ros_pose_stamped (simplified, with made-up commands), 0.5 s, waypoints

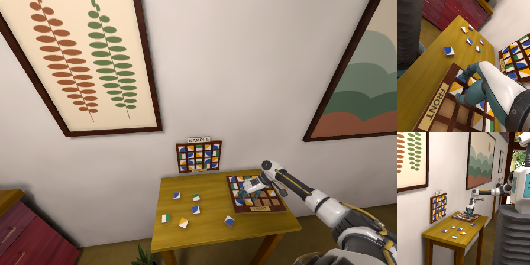R 345 -472 54, 0 0 -100, 40 92 0, 44, tips 15 19 124, 24 75 125, 7 80 126, -10 43 56, -22 42 51. Base. Camera 71 -46 730, 78 -37 -52, -43 -90 0
pose: {position: {x: 0.3450, y: -0.4716, z: 0.0537}, orientation: {x: 0.206, y: 0.979, z: 0.000, w: 0.001}}
gripper: {position: 0.0439}
thumb: {thumb_x: 0.0148, thumb_y: 0.0186, thumb_z: 0.1245}
index: {index_x: 0.0238, index_y: 0.0754, index_z: 0.1254}
middle: {middle_x: 0.0070, middle_y: 0.0796, middle_z: 0.1258}
ring: {ring_x: -0.0099, ring_y: 0.0429, ring_z: 0.0557}
little: {little_x: -0.0217, little_y: 0.0415, little_z: 0.0508}
base: {forward: 0.0000, left: 0.0000, turn_left: 0.000}

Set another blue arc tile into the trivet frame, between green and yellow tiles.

pose: {position: {x: 0.4455, y: -0.3130, z: 0.0655}, orientation: {x: 0.187, y: 0.982, z: 0.002, w: 0.000}}
gripper: {position: 0.0450}
thumb: {thumb_x: 0.0149, thumb_y: 0.0172, thumb_z: 0.1245}
index: {index_x: 0.0237, index_y: 0.0764, index_z: 0.1254}
middle: {middle_x: 0.0065, middle_y: 0.0774, middle_z: 0.1258}
ring: {ring_x: -0.0097, ring_y: 0.0405, ring_z: 0.0649}
little: {little_x: -0.0216, little_y: 0.0399, little_z: 0.0577}
base: {forward: 0.0000, left: -0.0001, turn_left: 0.000}
